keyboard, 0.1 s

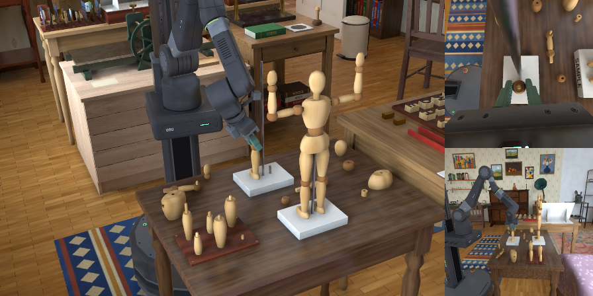R 66 754 1457, 43 87 24, 49 0 -87, 26. Base. Camera 1638, -2 46 89, 100 5 0

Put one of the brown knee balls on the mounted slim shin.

> z13
